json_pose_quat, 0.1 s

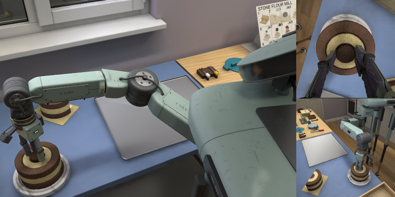R 412 606 124, 0 0 -100, 73 68 0, 43. Base. Camera -283 361 872, 77 -14 -62, -16 -99 2
{"arm": {"position": [0.412, 0.606, 0.124], "rotation": [0.001, 0.400, 0.917, 0.000], "gripper": 0.043}, "base": [0.000, 0.000, 0.000]}

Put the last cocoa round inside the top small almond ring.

{"arm": {"position": [0.412, 0.606, 0.120]}}
